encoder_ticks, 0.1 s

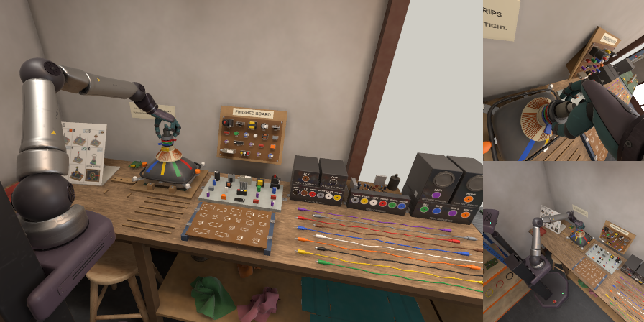R joints -33 48 -44 72 2 49 58, 687 0 254, -1 1 -100, 60 -80 -2, 53, tips 15 12 124, 24 80 125, 6 81 125, -10 40 64, -21 39 58. Torso joints 682. Base. Camera -336 -544 708, 87 16 -46, 20 -98 3
1676,2599,1546,2863,2067,2602,2705,53,15,12,124,24,80,125,6,81,125,-10,40,64,-21,39,58,682,0,0,2048

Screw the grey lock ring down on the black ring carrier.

1851,2472,1787,2978,2083,2370,2261,54,15,12,124,24,80,125,6,81,125,-10,40,65,-21,39,58,682,0,0,2048
